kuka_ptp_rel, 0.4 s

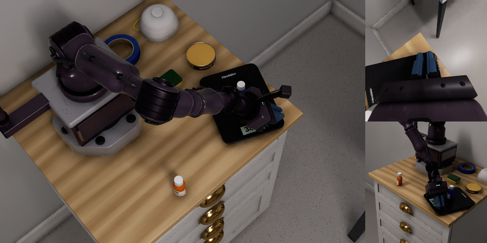R joints 1 69 44 114 12 -26 113, 330 325 47, 32 62 -72, 89 -46 0, 8. Camera 726 -239 1197, -41 29 -87, 65 76 -6

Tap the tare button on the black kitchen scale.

PTP_REL {A1 -0.09, A2 1.73, A3 -0.37, A4 -0.92, A5 -1.01, A6 -0.43, A7 -0.25}
GRIP(0.2)
